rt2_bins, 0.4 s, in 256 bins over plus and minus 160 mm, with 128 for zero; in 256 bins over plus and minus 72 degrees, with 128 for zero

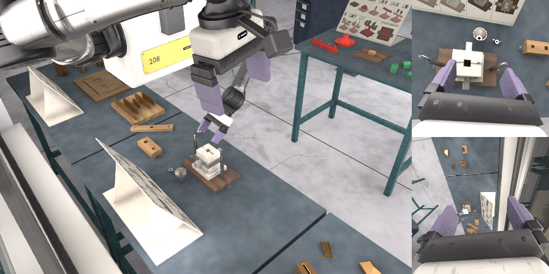R 580 -204 754, 9 10 -99, 9 -99 -9, 94. L 24 161 167, -6 -72 -69, -100 8 0, 85. Base. Camera 916 -516 1016, -64 47 -61, 63 77 -6

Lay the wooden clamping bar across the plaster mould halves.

0 128 128 128 128 128 128 0 61 131 156 127 127 115 110 128 128 128
